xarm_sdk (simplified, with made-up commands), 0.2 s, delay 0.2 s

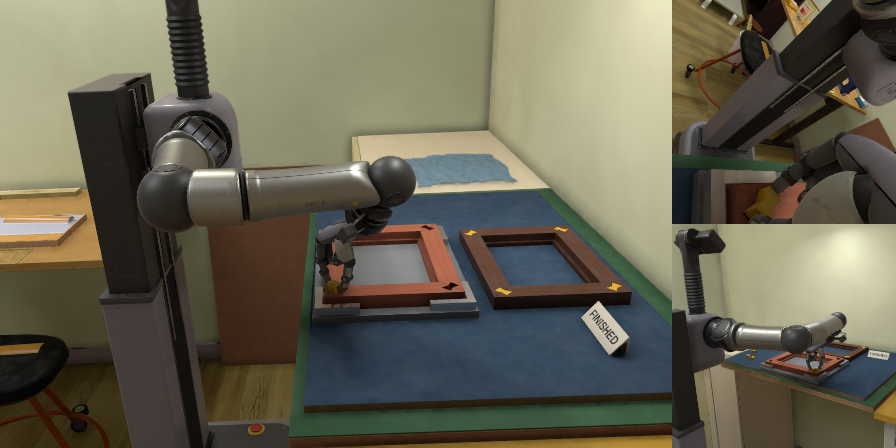R 320 -359 67, -3 -2 -100, -71 71 0, 13, tips 13 21 104, 13 57 106, 5 37 57, -8 31 50. Base. Camera 338 -1190 493, -1 93 -37, 100 0 -4
arm.set_servo_cartesian([320.3, -359.3, 67.4, 179.8, -2.1, -134.9])
arm.set_gripper_position(138)
arm.move_thumb(12.9, 21.0, 104.2)
arm.move_index(12.7, 56.7, 105.6)
arm.move_middle(5.1, 36.7, 56.9)
arm.move_ring(-8.2, 31.4, 49.6)
base.move(0.0, 0.0, 0.0)

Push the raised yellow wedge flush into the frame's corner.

arm.set_servo_cartesian([304.4, -343.3, 78.2, 179.8, -2.1, -134.9])
arm.set_gripper_position(284)
arm.move_thumb(12.9, 12.5, 104.2)
arm.move_index(12.6, 66.5, 105.6)
arm.move_middle(5.1, 37.2, 60.9)
arm.move_ring(-8.2, 32.4, 53.6)
base.move(0.0, 0.1, 0.0)
